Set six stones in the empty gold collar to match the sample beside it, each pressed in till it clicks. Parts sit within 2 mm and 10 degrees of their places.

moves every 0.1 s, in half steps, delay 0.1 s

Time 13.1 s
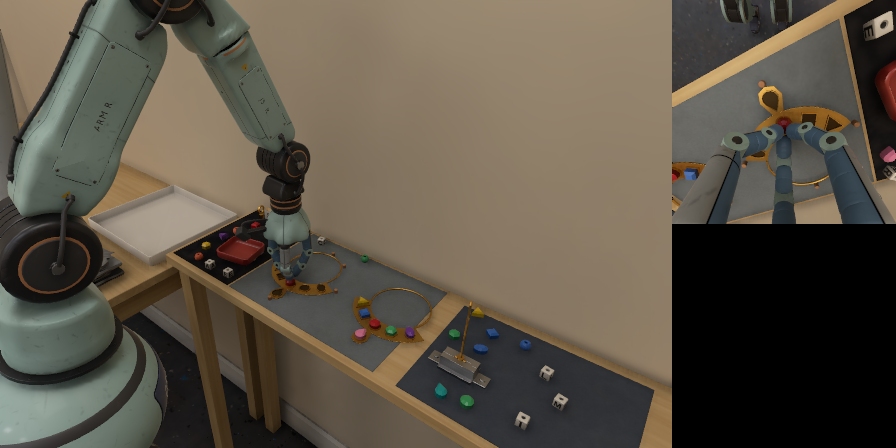C530 R477640447500600500507500600003t500491647i509505647m492505647e445503415

R500504500t500505497i493496496m507495496
Rt500505497i494496496m507495496
R500504500t500506497i493496496m507495496
R500508500
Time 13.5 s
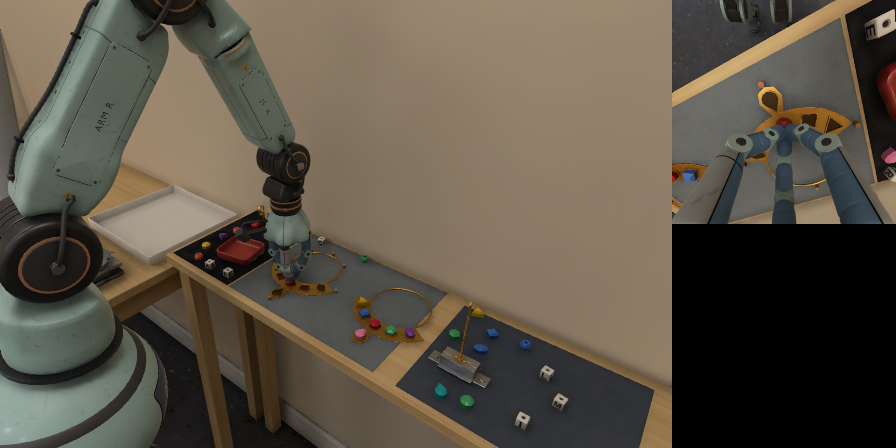C530 R477640447500600500507500600000t500493647i507504647m494504648e445504416

R500514500i494497497
R499520498
R499530498t500508496i491495495m510494494
R499540498
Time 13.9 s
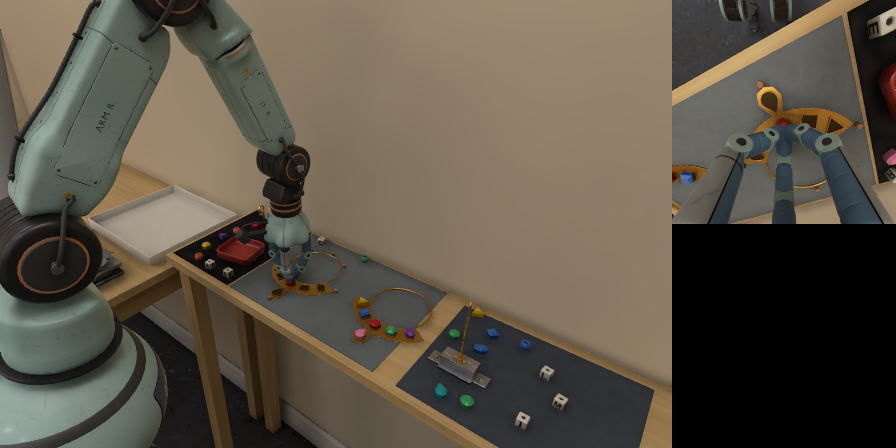C530 R477641447500600500507500600000t500493647i507504647m494504648e446504416

R499544498
Rm510494495
hold
hold
R500520500
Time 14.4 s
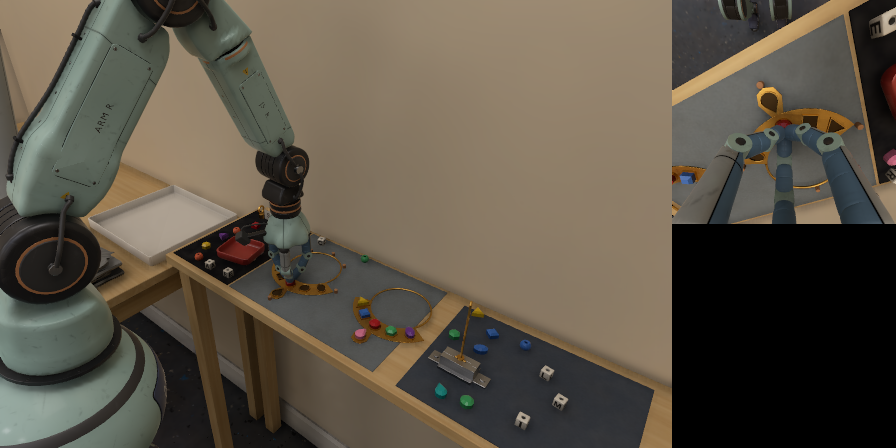C530 R477642447501600501507499600000t500493647i507504646m494504647e446505416

R500496500
R497476502t500502498i496498497m504497497
R494460512t500491499i506503499m493503498
R483460545500506500500t500484500i512507500m487507499
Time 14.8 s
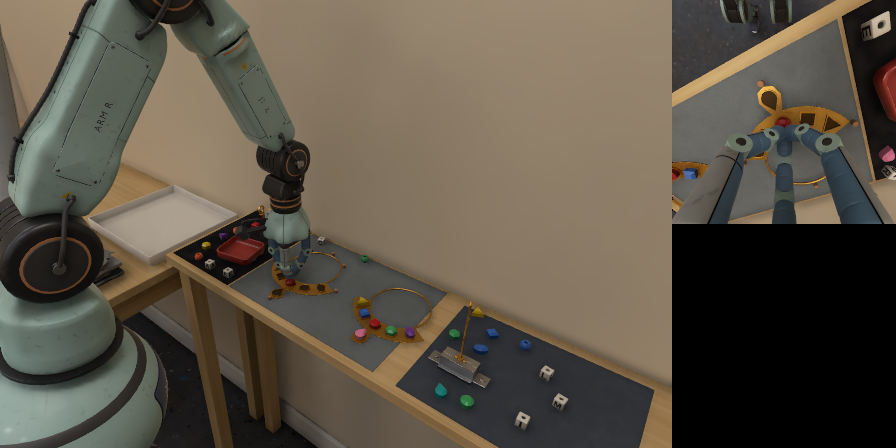C530 R477638448500600500507500600000t500493647i507504647m494504647e444503415

R474470579500512500500t500485500i512507500m487507500
R467482599502518499500
R465494603502522499500i505503500
R464500602503522500500m498501500
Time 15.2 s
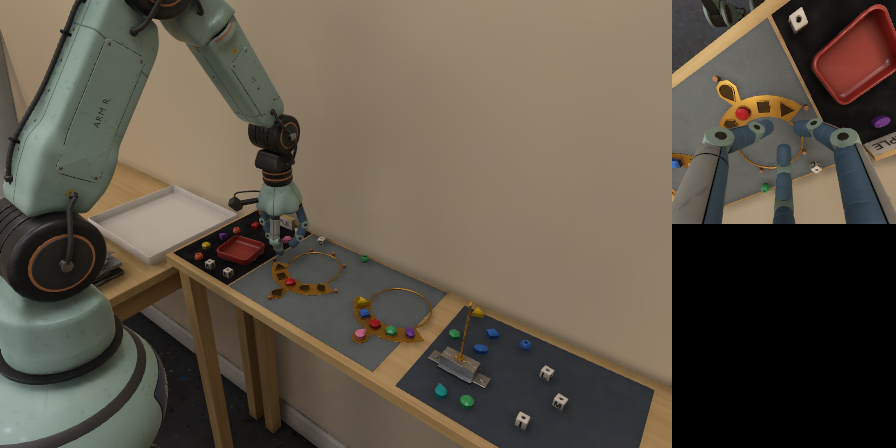C530 R472633465501600500518500598028t500477646i519511646m481511646e440502419

R465500603503522500500
R465502603503522500500
R466506598503524500500
R471514581503524500500
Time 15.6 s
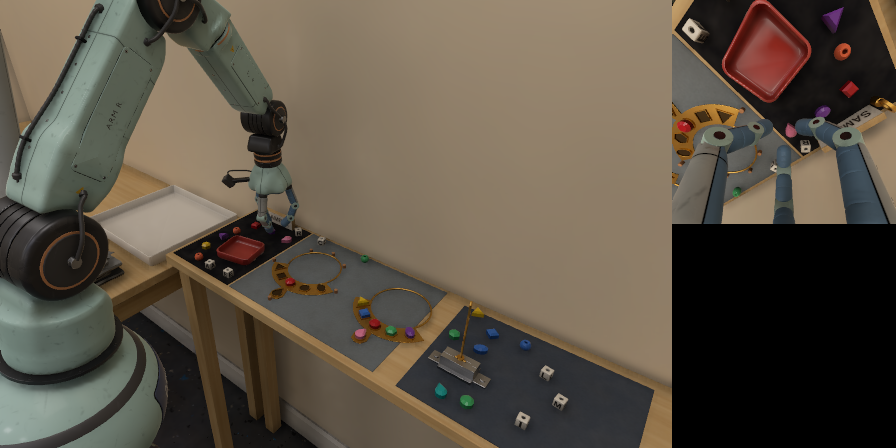C530 R465633488501600501534499594030t500477646i520512646m480511646e438508431

R476520565503522500500
R487522540503518500500
R494522519503512500500
R499514506
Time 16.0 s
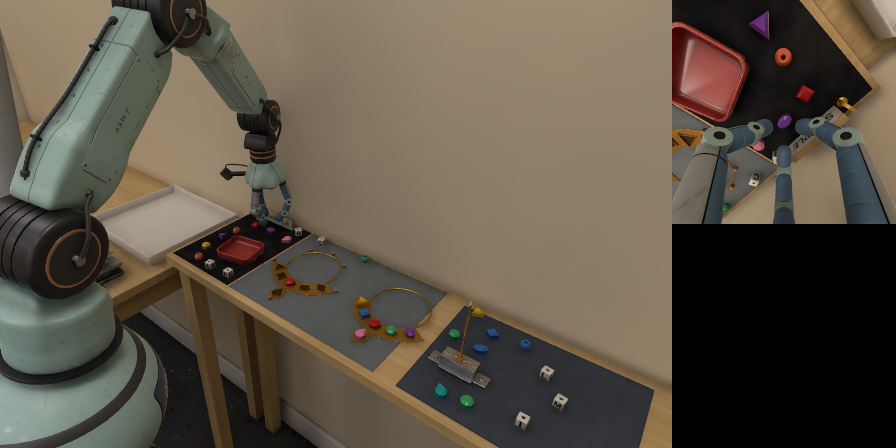C530 R461637501501600502548498587030t500477646i520512646m480511646e437515440

hold
R500500497
hold
hold
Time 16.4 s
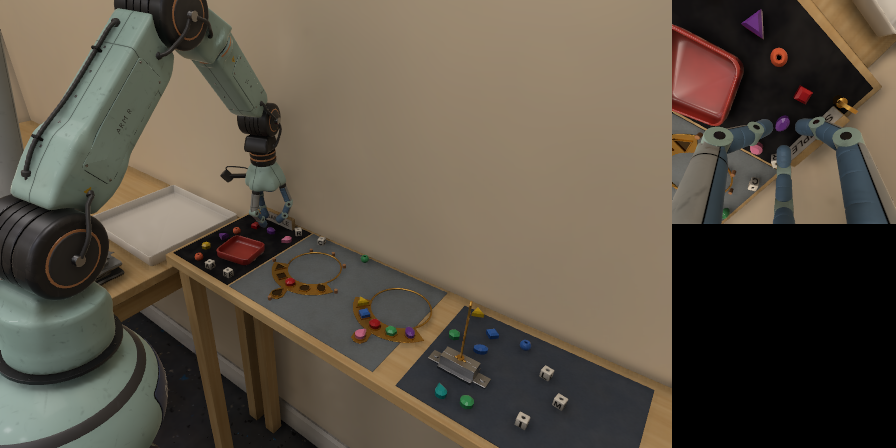C530 R461638501501600502549498587030t500477646i520512646m480511646e437516441

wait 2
R499512498
R498522497
R499526498
R500526500499500498500
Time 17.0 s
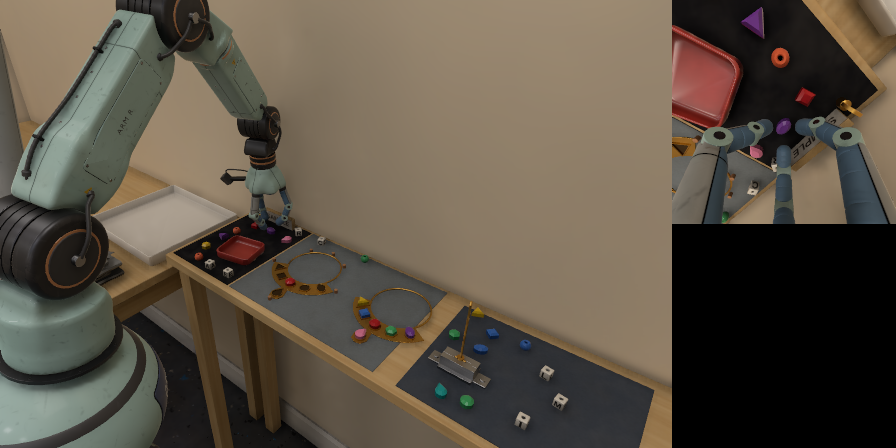C530 R460640500501600502549497587030t500477646i520512646m480511646e437517441

R500524500
R500520500
R500514500
hold
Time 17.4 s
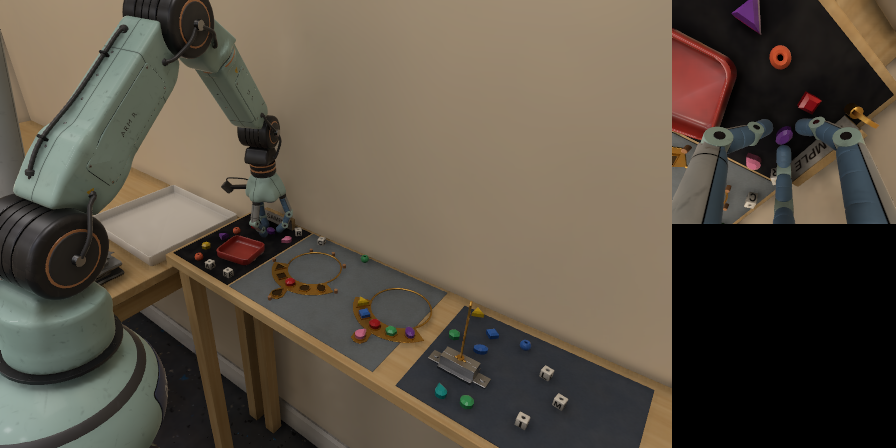C530 R460645500502600502549498587030t500477646i520512646m480511646e438519444

Rt500503501i496498500m504498500
hold
Rm504498500
Rt500504500i496498500m504498500
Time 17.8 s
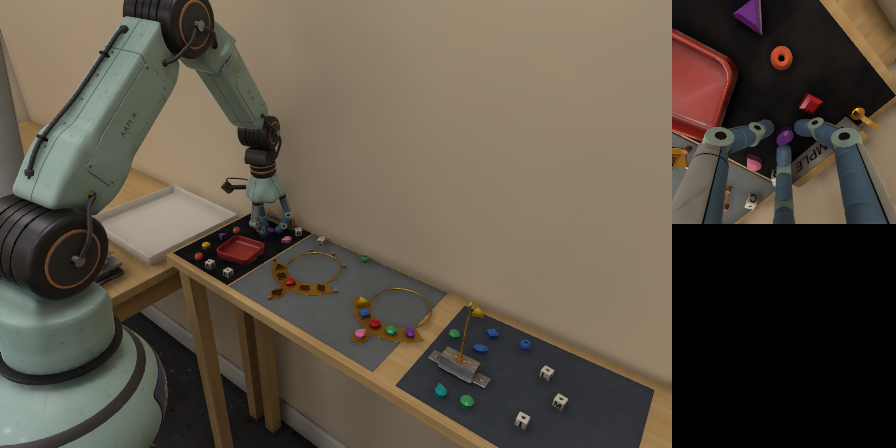C530 R460645500502600501549498587027t500478646i519511646m481511646e438519444

Rt500505500i496498500m504498500
Ri496498500m504498500
Rt500504500i496498500m504497500
Rt500504500i496497500m504497500
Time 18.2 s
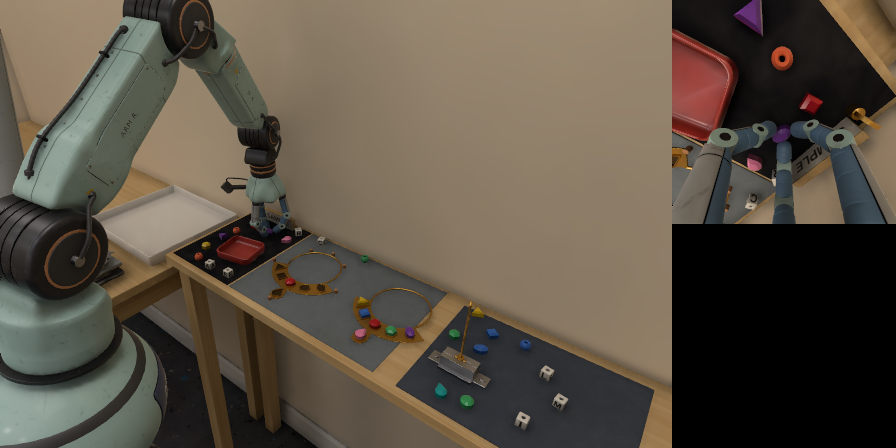C530 R460645500501600501549498587018t500482646i514509646m486508647e438519444

Rt500503499i497498498m504498498
Rt500507497i492495495m509495495
Rt500511495i487493492m513493492
hold
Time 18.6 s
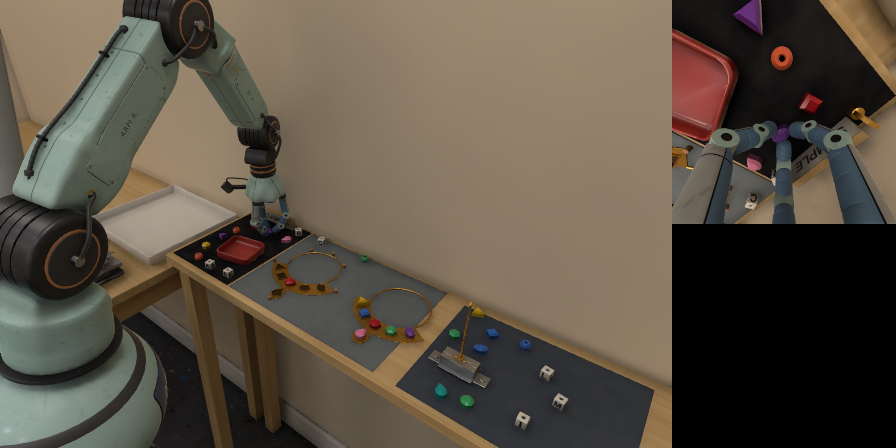C530 R460645500502600501549498587015t500482646i513507646m488507647e438519444

Ri489493494
hold
hold
R501488502
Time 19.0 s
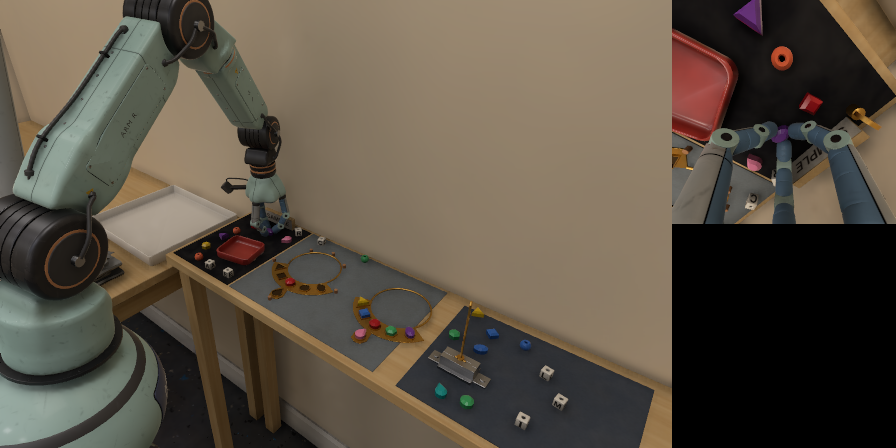C530 R460645500502600501549498587013t500483646i512507646m489507646e438519444

R504468499
R514450479502504499500t500508496i491494495m509494494
R528442457500510500500t500507497i493495496m507495496
R541456435500514503500
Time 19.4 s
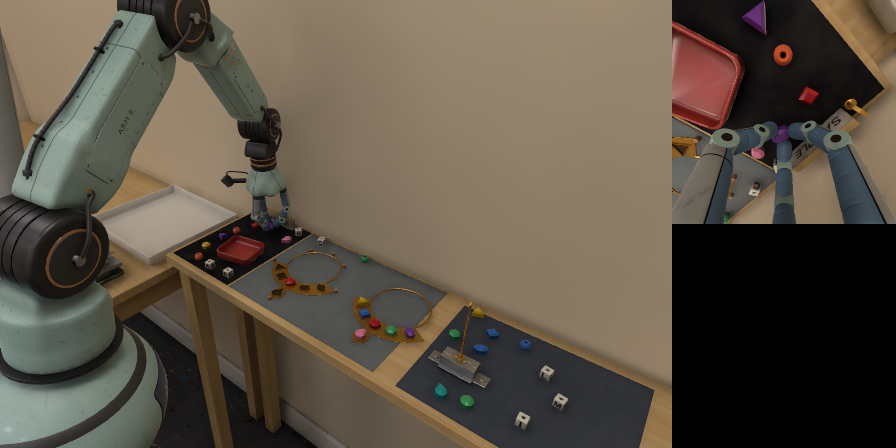C530 R462639499502600502550497586013t500483646i512507646m489507646e437515440

R552476422500516503500m508494496
R554492418498516501500m507494496
R556496414497518500500
R554498412497518500500
